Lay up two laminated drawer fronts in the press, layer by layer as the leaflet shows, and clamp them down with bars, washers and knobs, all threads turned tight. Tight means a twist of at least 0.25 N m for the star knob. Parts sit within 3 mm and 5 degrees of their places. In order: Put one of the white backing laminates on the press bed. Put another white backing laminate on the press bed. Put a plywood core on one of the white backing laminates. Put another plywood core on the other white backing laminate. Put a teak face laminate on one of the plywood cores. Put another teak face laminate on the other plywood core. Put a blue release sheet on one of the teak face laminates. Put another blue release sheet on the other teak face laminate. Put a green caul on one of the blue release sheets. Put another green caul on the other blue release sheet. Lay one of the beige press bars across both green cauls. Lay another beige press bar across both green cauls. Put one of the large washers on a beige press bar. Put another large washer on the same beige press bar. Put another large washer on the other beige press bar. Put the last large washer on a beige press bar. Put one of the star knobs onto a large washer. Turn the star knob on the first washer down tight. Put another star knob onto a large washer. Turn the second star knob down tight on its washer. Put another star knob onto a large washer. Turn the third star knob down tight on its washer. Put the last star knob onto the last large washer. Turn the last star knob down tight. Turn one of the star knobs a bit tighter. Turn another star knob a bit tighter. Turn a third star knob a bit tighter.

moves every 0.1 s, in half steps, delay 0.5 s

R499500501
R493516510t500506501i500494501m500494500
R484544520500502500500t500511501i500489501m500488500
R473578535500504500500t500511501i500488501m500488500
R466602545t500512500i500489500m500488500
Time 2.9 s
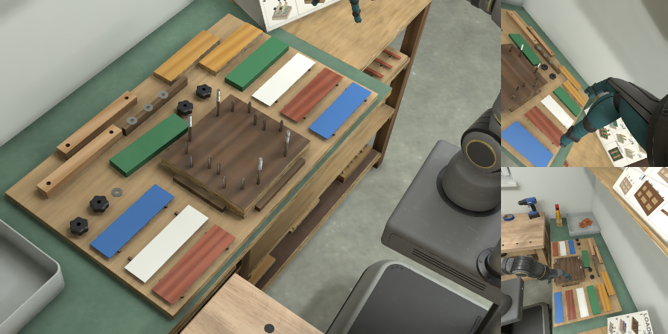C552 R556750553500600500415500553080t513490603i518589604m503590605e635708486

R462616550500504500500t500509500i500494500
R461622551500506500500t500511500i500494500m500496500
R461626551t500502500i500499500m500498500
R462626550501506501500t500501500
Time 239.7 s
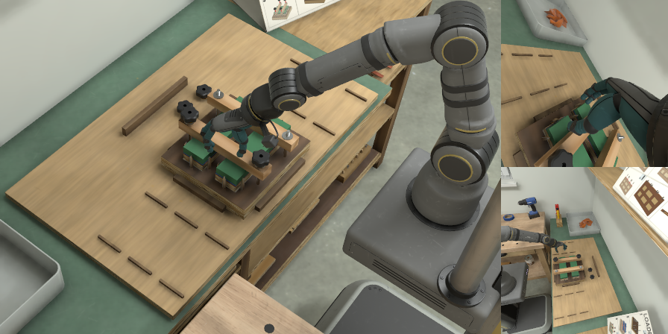C552 R493788489500600499404501528047t513510604i518569605m504570605e586702479

R462500638501524502500
R487508643501524502500
R504520641501522502500
R519542631501520502500
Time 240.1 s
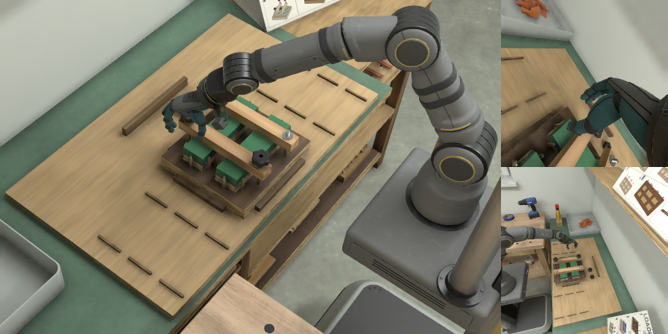C552 R476787502501600499408501538047t513510604i518569605m504570605e572712485

R527564621501516502500
R532586603501514502500
R530600586501510502500
R522604556
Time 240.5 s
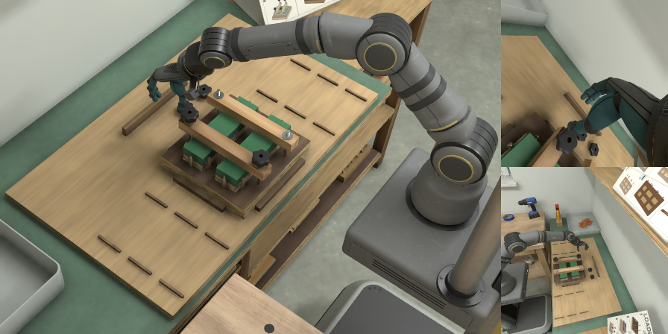C552 R470788523501600499414501551047t513510604i518569605m504570605e566720493

R513596529500504500500
R505570511
R504542503
R503518501
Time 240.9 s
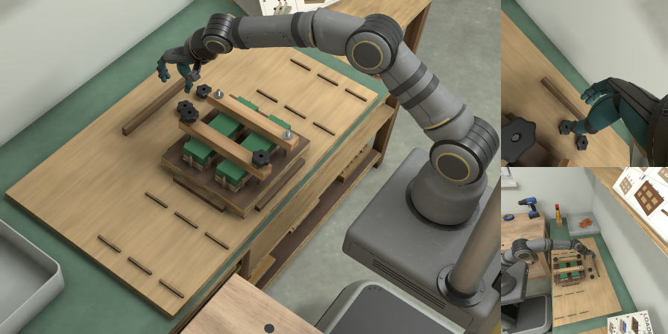C552 R474799543500600500419501558047t513510604i518569605m504570605e565727500

hold
hold
R500500500
hold
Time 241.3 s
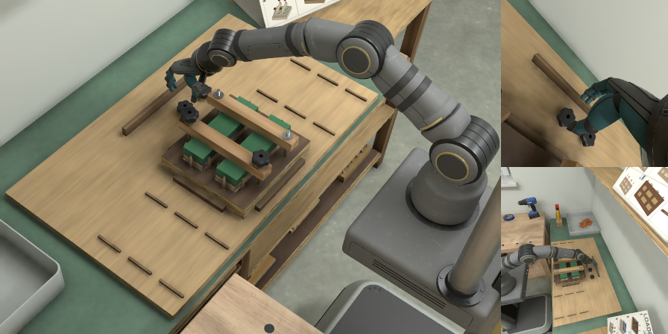C552 R476813548501600500420501560047t513510604i518569605m504570605e562734503

hold
R503518501501498502500
R503536501
R503544501
R502538499
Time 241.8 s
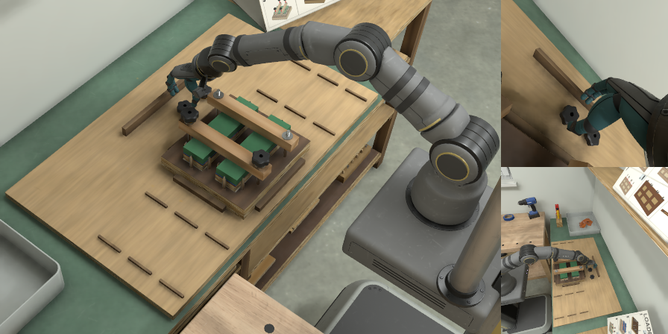C552 R476815548500600500420501560047t513510604i518569605m504570605e562734503

R500522500
hold
hold
hold
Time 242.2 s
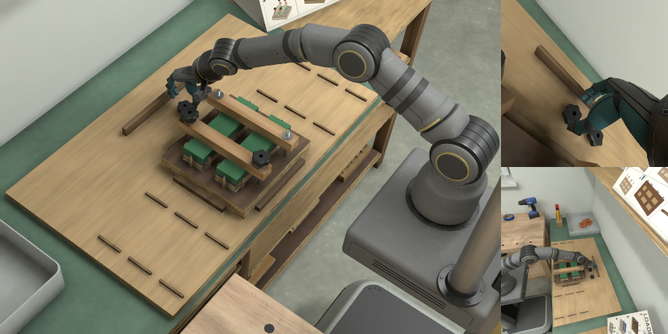C552 R477819548500600500420500560047t513510604i518569605m504570605e561736503

hold
Rt500505500i500495500m500495500
hold
Ri500495500m500495500
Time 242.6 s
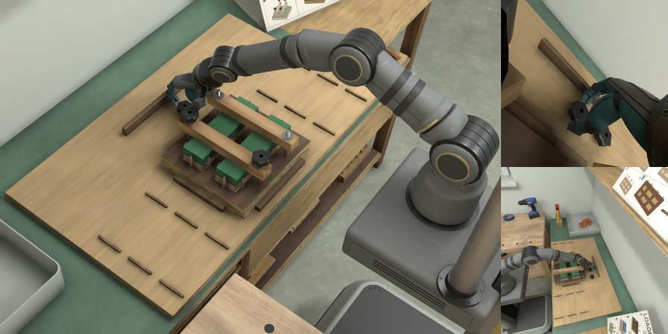C552 R477822548500600500420500560047t513510604i518569605m504570605e560738503

Rt500504500i500495500m500495500
Rt500504500i500495500m500495500
Rt500504500i500495500m500495500
Rt500504500i500495500m500495500
Rt500499500i499500500m500495500
Rt500506499i500496499m500498499
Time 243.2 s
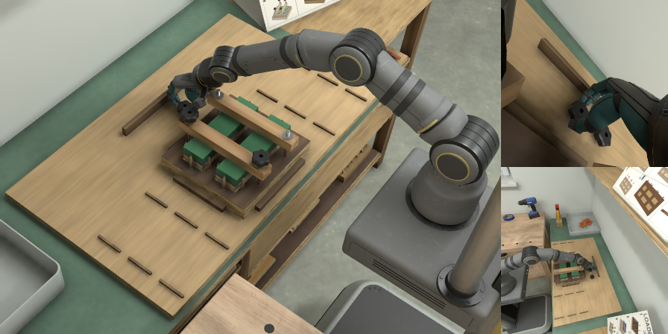C552 R477822548500600500420500560038t513514605i518564605m504565605e560738503

Rt501520495i499488497m500495498
Rt503532489i499481494m500492496
Rt503533487i499479493m500490496
R503484501t504533487i500478492m500488496
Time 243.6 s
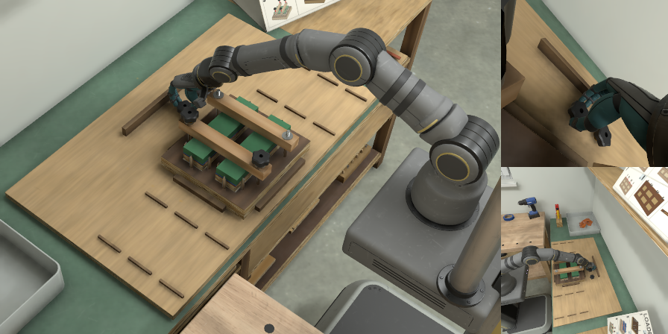C552 R477822548500600500420500560031t513516605i518560606m504560606e560738503

R503458501
R503422501
R502390499
R504372498500494500500
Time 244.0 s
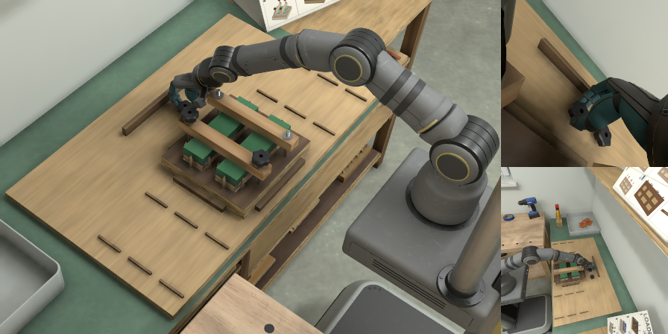C552 R477822548500600500420500560028t513518604i517559605m504559605e560738503

R511370495500484500500
R520390490500472500500
R527418486500462500500
R531444486500454500500
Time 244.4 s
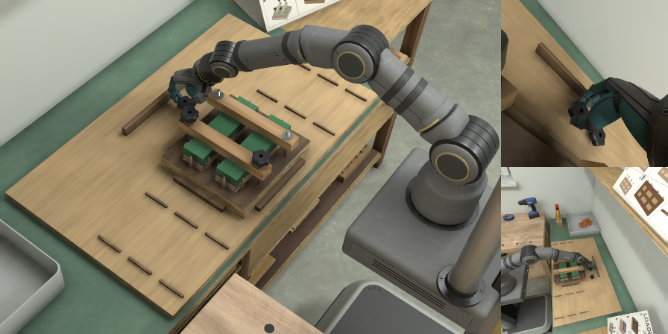C552 R477815548500600500420499560027t513519604i519559605m504559605e563732502

R533460486499450498500e557486543
R533468486500450500500e556494544
R531472486500450500500e551500544
R532476484500450500500
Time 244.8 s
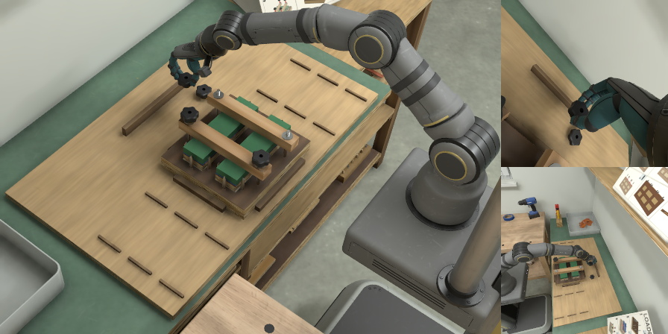C552 R478795547499600501415499552027t513519604i519559605m504559605e571723504

R532480484499450498500
R533484486497450499500
R533488486497450499500
R533492486498450501500
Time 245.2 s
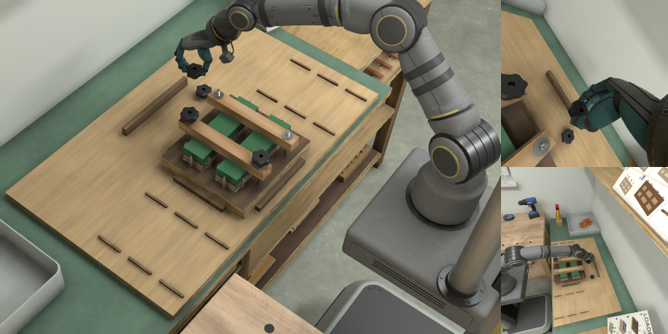C552 R484788544500600501403499524027t513519604i519559605m504559605e580721510

R532496484500450500500
R529502486500454500500
R526508489500460500500
R521512492497470499500
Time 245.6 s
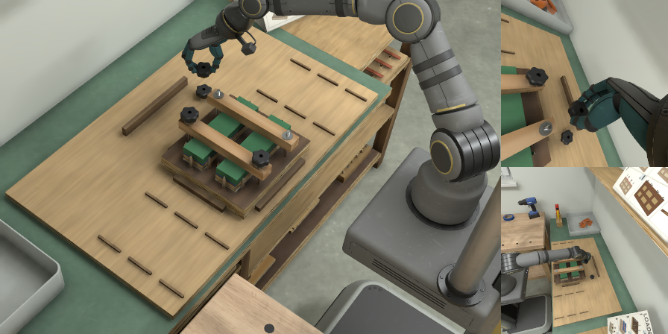C552 R489785542500600501400500499027t513519604i519559605m504559605e586722516

R513510495499480498500
hold
R502502499500496500500
hold
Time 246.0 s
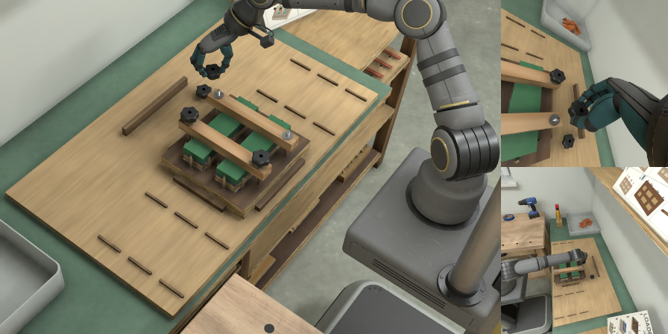C552 R494785539500600501404500472027t513519604i519559605m504559605e590725520

hold
hold
R501508497
R503518496497500499500t505532488i497477492
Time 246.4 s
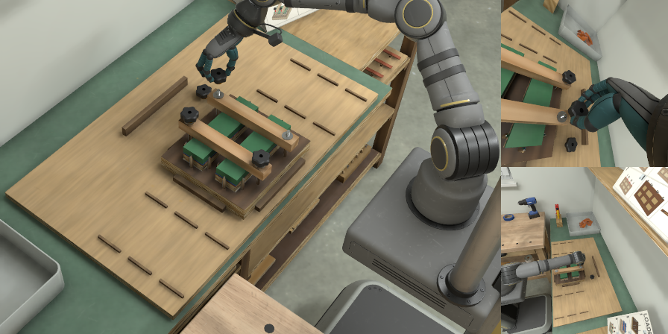C552 R496786538500600501408500461027t513519604i519559605m504559605e590727521

R503528496
R502532499
R502530499
R500526500
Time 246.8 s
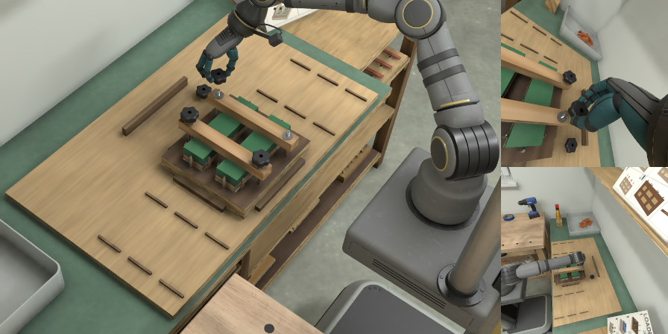C552 R496787538500600501408500461027t513519604i519559605m504559605e590727521

R500522500t501533487i502478492
R500518500
R500514500
R500508500501506502500t499533487
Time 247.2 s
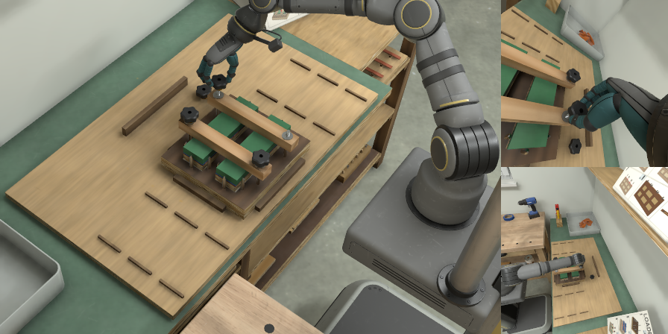C552 R496792538500600499408500461027t516518604i514559605m503558605e590729522

R500504500500540500500
R499504498502580499500
R499506498501610497500
R500508500500624500500
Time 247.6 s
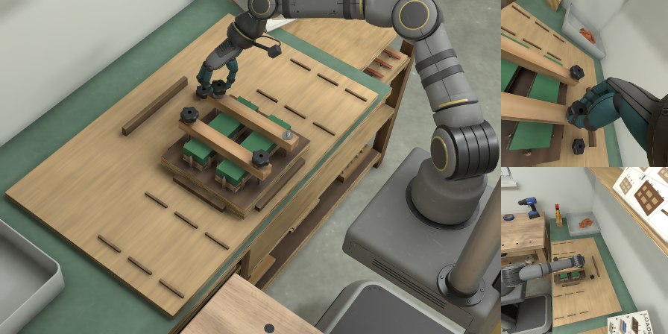C552 R496795538500600499408500461027t516519604i515559605m503558605e590730523

R501506502500624500500
R502506504501620502500
R502504504500620500500
R503504505501622502500
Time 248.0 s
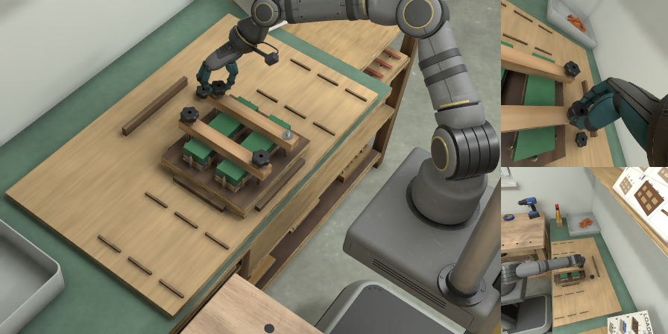C552 R496795538501600500400501494027t512518604i515558605m503558605e590721516

R503502505501626502500e422524389
R503502505503628501500
R504502503504606500500
R503502501504566498500
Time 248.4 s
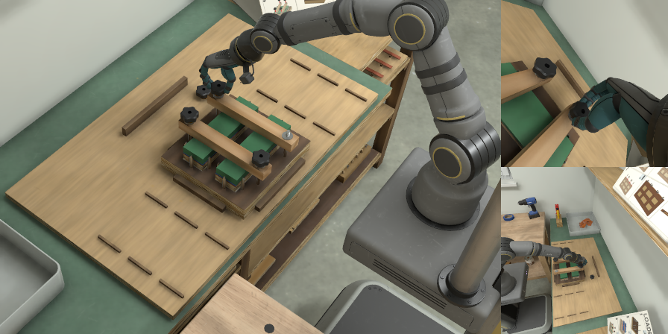C552 R496795538501600499418501557027t510519604i516558605m503560605e578710493

hold
R504502500
R504502500500504500500
hold
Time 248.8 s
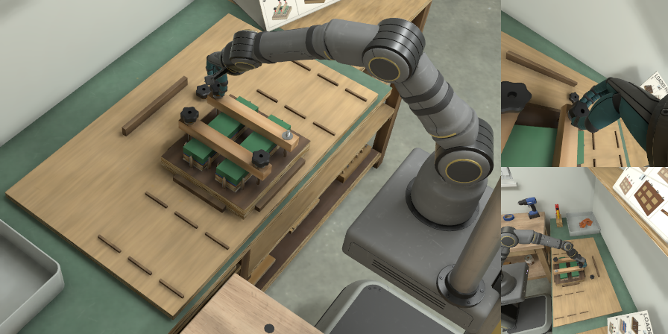C552 R495795538499600499473501596027t511519604i516558605m503559605e567714478

hold
hold
Rt503524493i501484496m500491498
Rt501507499i500495499m500497499
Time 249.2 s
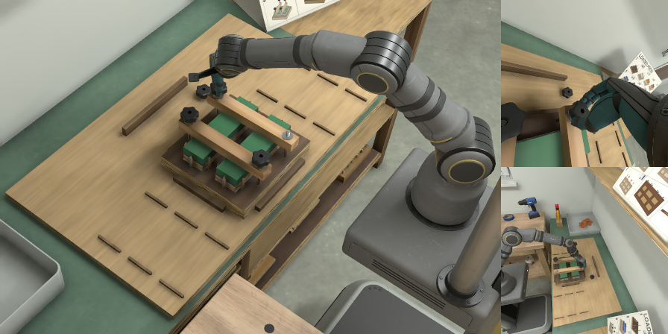C552 R495795538500600500485500599027t511519604i516558605m503559605e564716477

Rt500499500i500501500m500501500
Rt500499500i499501500m500501500
Rt500498500i499501500m500502500
Rt500498500i499502500m500502500
Rt500493500i500506500m500506500
Rt501490500i501512500m500510500
Rt501492500i502509500m500508500
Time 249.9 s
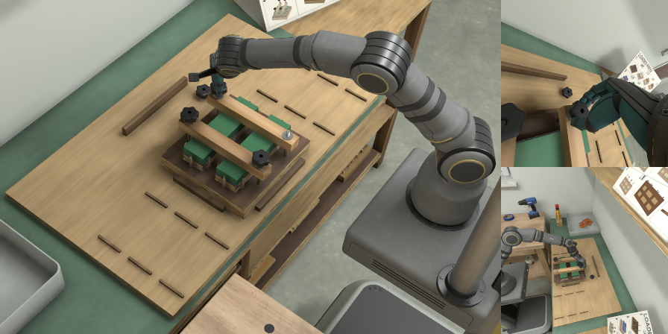C552 R496795538500600500486500599031t511517604i516561605m503561605e564716477

Rt501496500i502504500m500504500
hold
hold
R501500502
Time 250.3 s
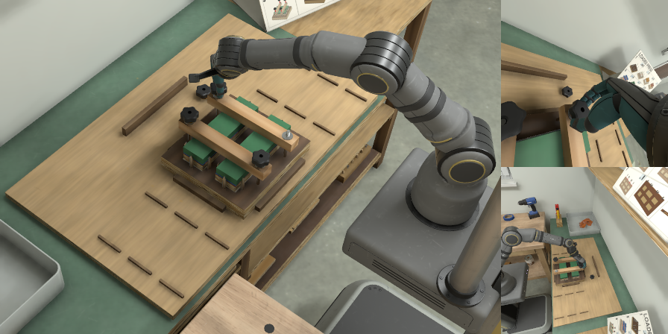C552 R496796538500600500486500599039t511513604i516565605m503565606e564716477

R502502508t501501500
R503504514
R503502519
R496502520
R482500518500494500500
R466500517500488500500
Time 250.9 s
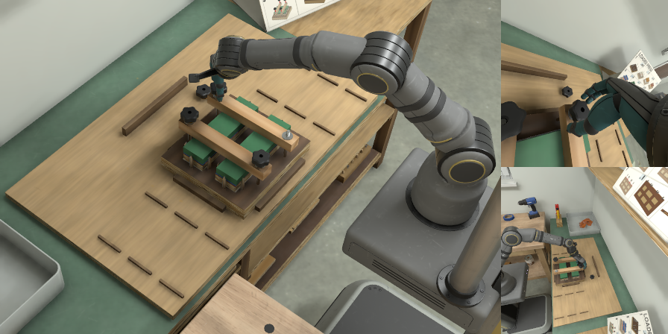C552 R496796538500600500486500599051t512507604i518571605m503571605e564716477

R462500526500484500500
R470500538500484500500
R487500545500484500500t501506501
R504500547500484500500t500508501
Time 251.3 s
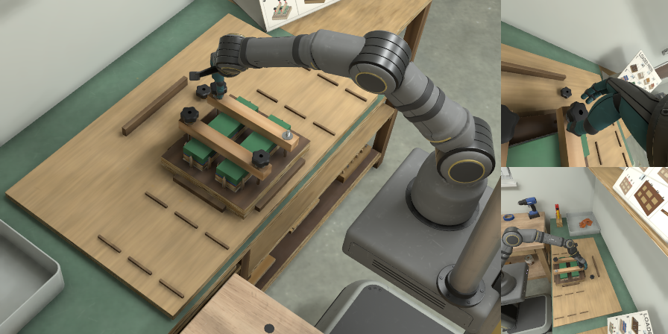C552 R496796541500600500486500599051t513507604i518571605m503571605e563718478

R524500539500484500500t498509500
R539500528500484500500t495508500
R547500508500482500500t491505499
R545502486500482500500t489499500
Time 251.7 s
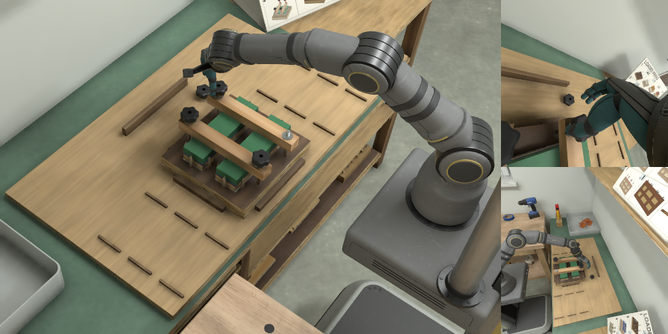C552 R490796545500600500477500597056t515503604i518571605m503571605e561721483

R532504466500482500500t490494500
R515504454500482500500t494490500
R494502452500482500500t498488500
R475500454500482500500t501488500
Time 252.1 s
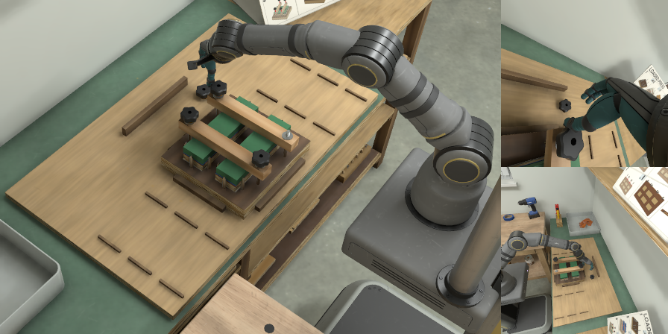C552 R493796550500600500470500595043t520516605i518571605m503571605e564719485

R460500469500484500500t504490500
R452500484500484500500t507494500
R452500506500484500500t509498501
R458500523498484501500t509502501
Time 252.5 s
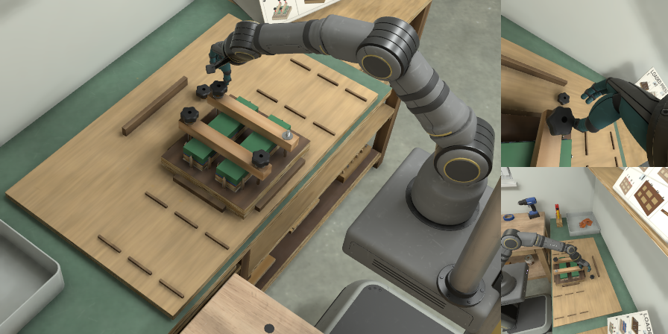C552 R497796546500600500460500592043t507515604i518571605m503571605e568714483

R475500539500484500500t507505501
R494500546501482502500t504508500
R514500542501482502500t500510500
R531500534501482502500t496510500
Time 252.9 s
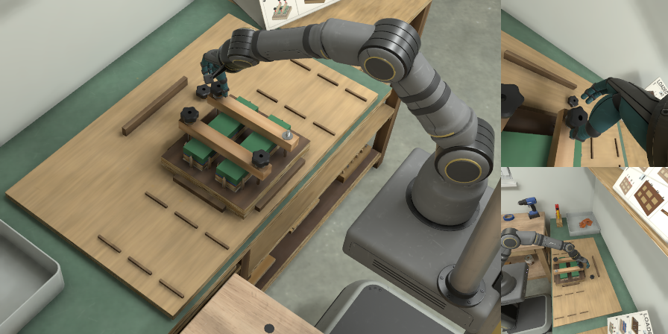C552 R492796541500600500452500588057t507501604i518571605m503571605e567716483

R543500519500484500500t492508500
R548502498500482500500t489502500
R542504477499482498500t488495501
R530506458499482498500t490489501
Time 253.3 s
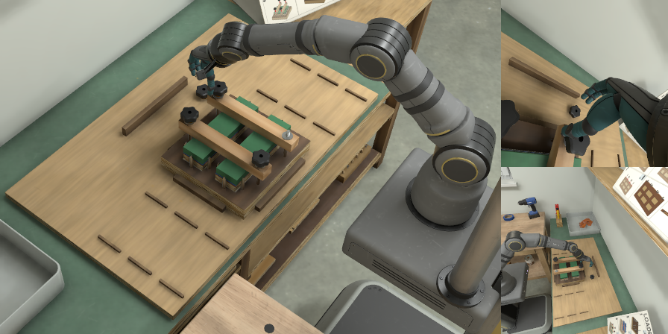C552 R487796546500600500444500583056t521502604i518571605m503571605e566718489

R507504447499482498500t495485501
R486502446500482500500t499485501
R468500458500482500500t503488500
R455500473498484501500t507493500
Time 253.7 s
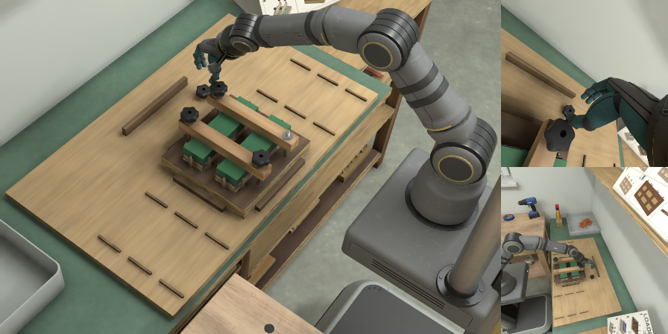C552 R493796549499600500437500577037t516521603i518571605m503571605e572714491

R450500494498484501500t509498501
R454500512498484501500t509503501
R468500530501484502500t506506501
R483500542501482502500t503509501
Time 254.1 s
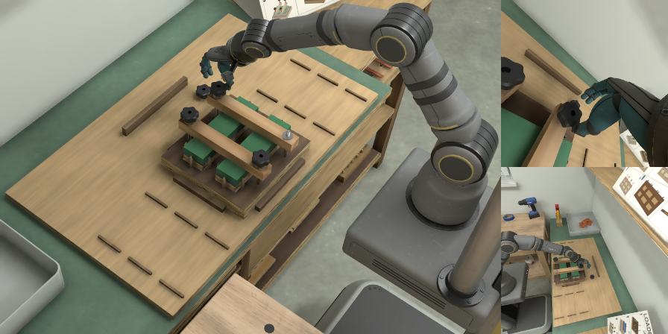C552 R494797542500600500429500571052t504506604i518571605m503571605e573712490

R505500545501482502500t500511500
R522500540500482500500t496511500
R540502527500484500500t491508500
R549504509500482500500t489502500
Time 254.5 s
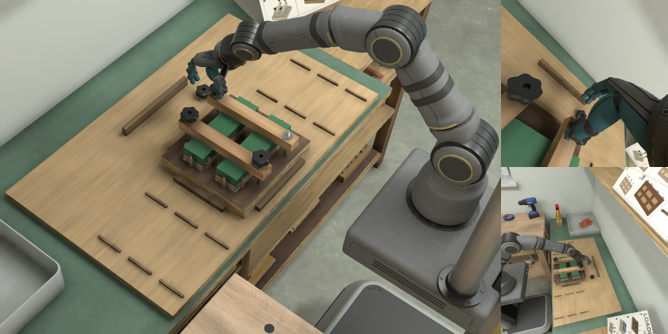C552 R487797540500600499423501564060t514498604i518571605m503571605e571716494

R549506486500482500500t490494501
R539506467500482500500t490487501
R519506450499482498500t495484501
R499502445499482498500t499484500
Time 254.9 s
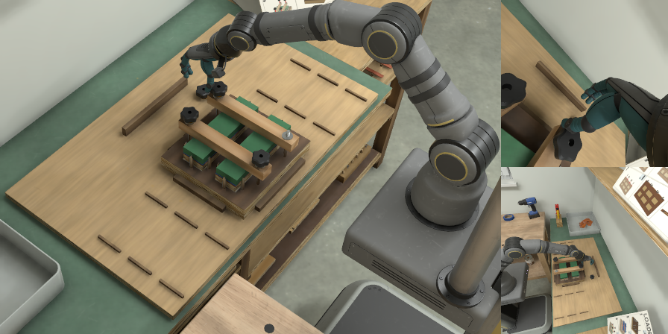C552 R486796546500600500417500556045t523514604i518571605m503571605e574717500

R477500451500482500500t504488500
R463500463500484500500t507493500
R455500482500484500500t509499501
R453500501500484500500t509503501
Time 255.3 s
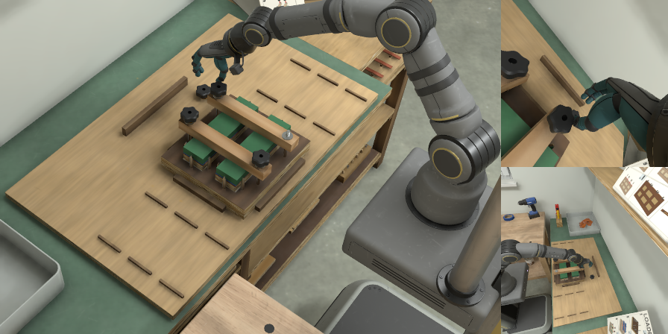C552 R493797545499600500413499549042t507516604i518571605m503571605e580714501

R462500522498484501500t507507501
R475500535498482501500t503509500
R495500543500482500500t499511500
R513500543501482502500t495510500
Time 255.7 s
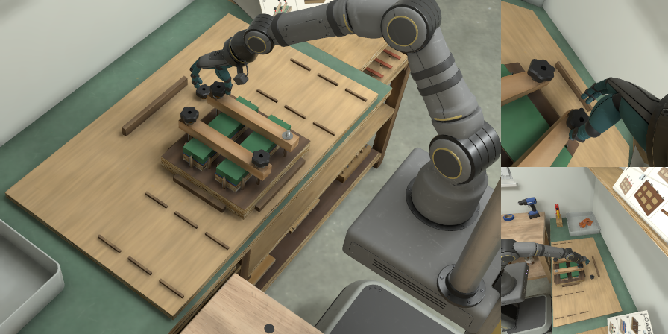C552 R490797537500600500408500540059t507499604i518571605m503571605e578715501

R531502536501482502500t491507500
R544504525500484500500t488500500
R546506520500488500500t489493501
R539506516t490487501
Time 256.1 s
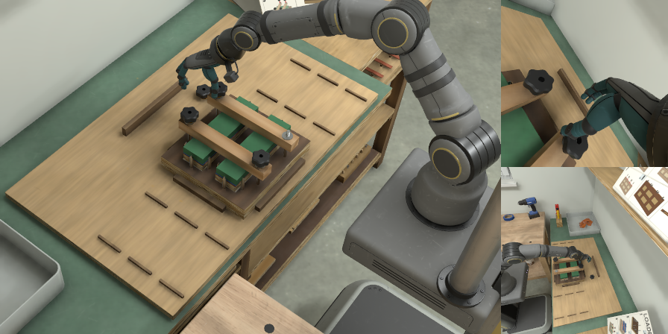C552 R484797539500600499405500531056t522502604i518571605m503571605e577721507

Rt495486501
R512500505t499491500
Rt503497500
Rt504500500
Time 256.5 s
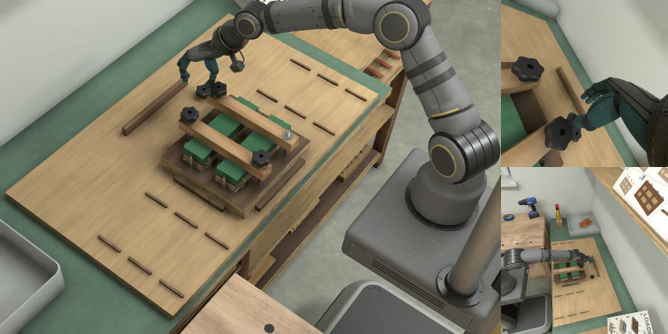C552 R488796545500600500403500523037t515521603i518571605m503571605e581721511

hold
Rt502501500m500499500
R500486504500502500500t501504500i500498500
R498462510500508500500t501510500i500495500m500497500
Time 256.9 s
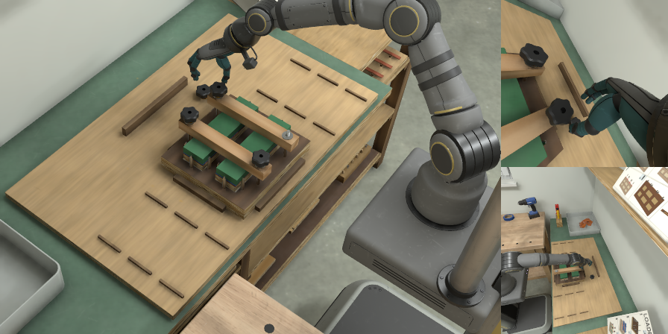C552 R492797546499600500402500521052t509507604i518571605m503571605e584721513

R495472525500518500500t500504500i500498500m500498500
R489508541500532500500t500499500i500501500m500499500
R485558555499542498500i500502500m500501500
R481590561501550497500
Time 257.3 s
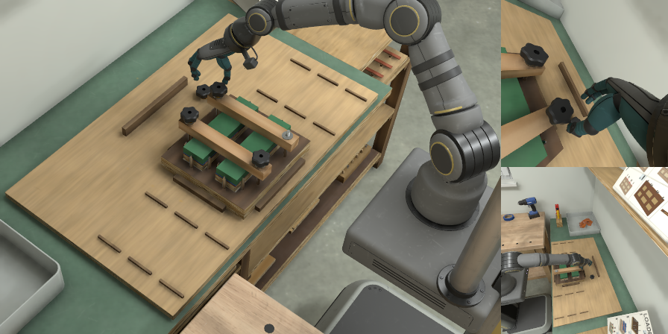C552 R492796547500600500402500521049t513509604i518570605m503570606e584721513

R484598557502548499500t500498500
R487594549502540499500
R492572538503530501500
R494548523
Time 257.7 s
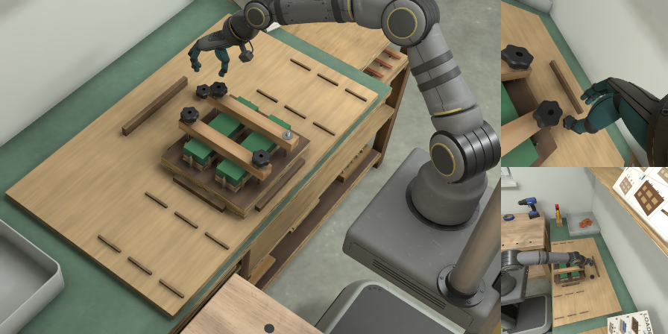C552 R490798553500600499408500538046t513510604i518569605m503569606e580722511

R497524513503510501500
hold
hold
hold
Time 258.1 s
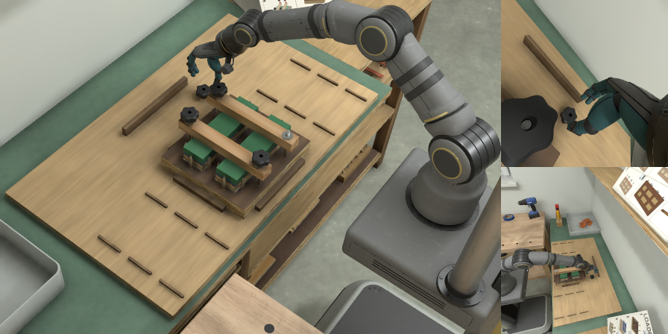C552 R488812560501600499417501556048t513509604i518570605m503570606e570731510

hold
R500502500
R500518500
R498536501498502501500
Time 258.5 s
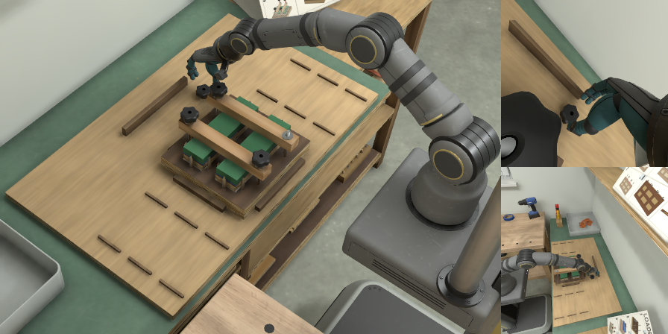C552 R488815562501600500420500560048t513509604i518570605m503570606e568733509

R498542501
R500536500
R500522500
hold
R501504502
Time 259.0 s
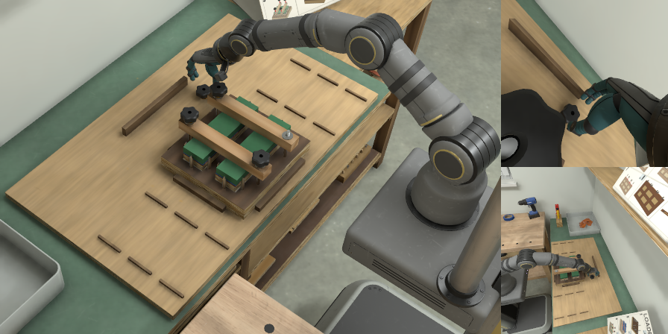C552 R487817562501600500420500560048t513509604i518570605m503570606e567734509

hold
hold
hold
Rt500506500i500495500m500495500
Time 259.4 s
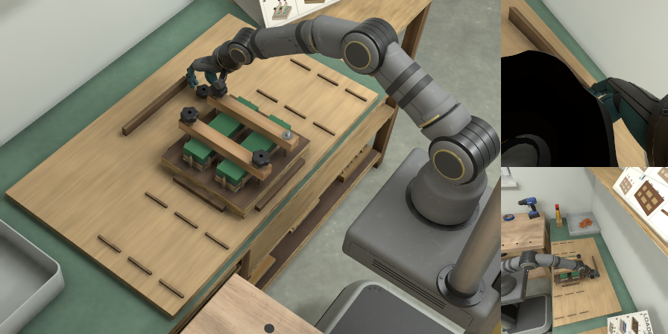C552 R487822562500600499420500560048t513509604i518570605m503570606e566737510

hold
Ri500495500m500495500
Rt500504500i500495500m500494500
Rt500504500i500495500m500494500
Ri500494500m500494500
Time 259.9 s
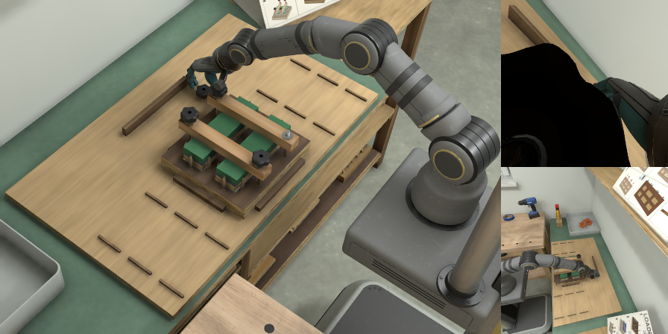C552 R487822562500600500420500560046t513510604i518569606m503569606e566737510

Rt500504500i500494500m500494500
Rt499500500i500499500m500499500
Rt501513497i500492498m500496498
Rt502526492i499485495m500492496
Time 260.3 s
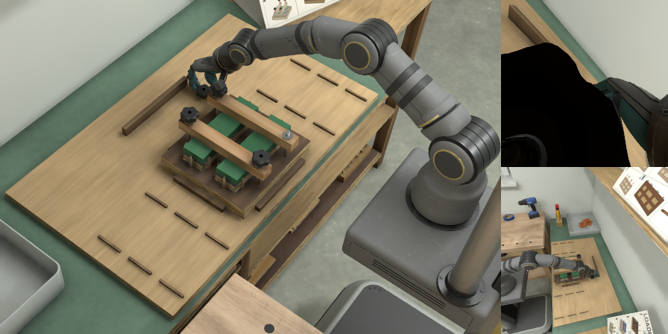C552 R487822562500600500420500560032t513516604i518561606m503561606e566737510

Rt504534487i499479492m501489495
Rt503532488
R500484500t503533487i500479492m501488496
R500460500m500488496
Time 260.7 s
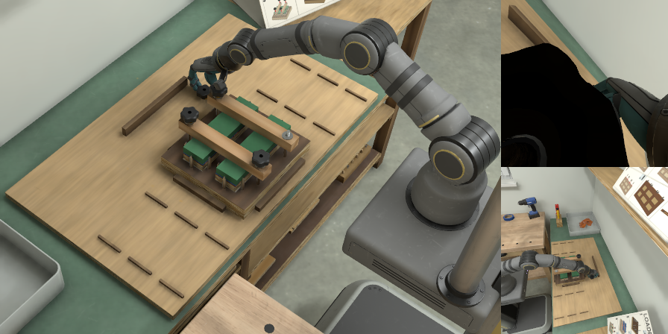C552 R487822562500600500420500560030t512516604i518559606m503559606e566737510

R504428498501498502500
R510398493501494502500
R515380486500490500500
R520372478500488500500
